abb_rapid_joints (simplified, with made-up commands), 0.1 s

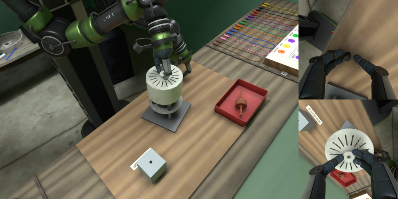R joints -43 19 95 -38 -98 -118, 497 80 238, 0 1 -100, -87 49 1, 19, tips 0 -19 145, 12 18 145, -12 18 146. L joints 7 -15 100 -15 -56 -151, 392 274 32, -11 -7 -99, 85 50 -13, 25, tips 0 22 145, 12 -20 147, -12 -20 147. Torso joints 759. Base. Camera 841 -254 658, -53 39 -75, 69 72 -11
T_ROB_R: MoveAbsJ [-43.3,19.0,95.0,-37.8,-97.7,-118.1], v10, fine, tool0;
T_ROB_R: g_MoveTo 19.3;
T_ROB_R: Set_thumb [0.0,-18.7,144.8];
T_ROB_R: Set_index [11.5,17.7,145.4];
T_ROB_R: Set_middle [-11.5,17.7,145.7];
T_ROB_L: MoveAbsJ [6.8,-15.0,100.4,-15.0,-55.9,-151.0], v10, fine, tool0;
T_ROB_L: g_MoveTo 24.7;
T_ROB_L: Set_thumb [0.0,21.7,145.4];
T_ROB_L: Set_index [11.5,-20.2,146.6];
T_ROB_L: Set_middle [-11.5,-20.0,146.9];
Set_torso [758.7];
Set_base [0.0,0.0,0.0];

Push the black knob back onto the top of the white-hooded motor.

T_ROB_R: MoveAbsJ [-43.3,19.0,95.0,-37.9,-97.7,-118.2], v10, fine, tool0;
T_ROB_R: g_MoveTo 4.6;
T_ROB_R: Set_thumb [0.0,4.2,134.9];
T_ROB_R: Set_index [11.5,-0.5,138.2];
T_ROB_R: Set_middle [-11.5,-1.1,137.9];
T_ROB_L: g_MoveTo 16.8;
T_ROB_L: Set_thumb [0.0,17.2,145.4];
T_ROB_L: Set_index [11.5,-15.7,146.6];
T_ROB_L: Set_middle [-11.5,-14.5,146.9];
Set_base [0.1,-0.1,0.0];
